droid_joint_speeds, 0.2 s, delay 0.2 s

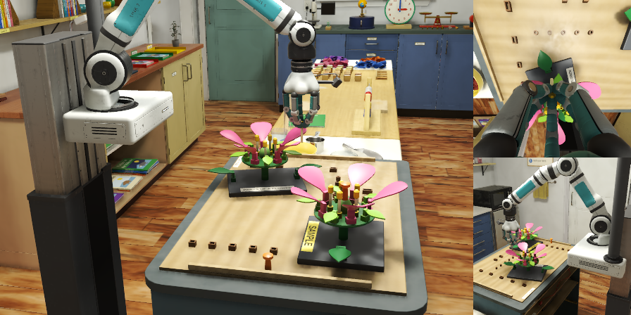R joints -14 26 102 0 52 159, 583 133 202, 1 0 -100, -81 -58 -1, 7, tips 0 -12 146, 11 -4 147, 7 9 146, -7 9 147, -11 -4 146. Torso joints 786. Base. Camera 770 -1396 634, -23 92 -33, 97 23 -3

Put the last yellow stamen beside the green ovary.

[-0.03, -0.47, 0.72, -0.01, -0.24, 0.08, 1.00, 0.000, 0.000, 0.000, 0.000, 0.000, 0.000, 0.000, 0.000, 0.000, 0.000, 0.000, 0.000, 0.000, 0.000, 0.000, -0.001, 0.000, 0.000, 0.00]
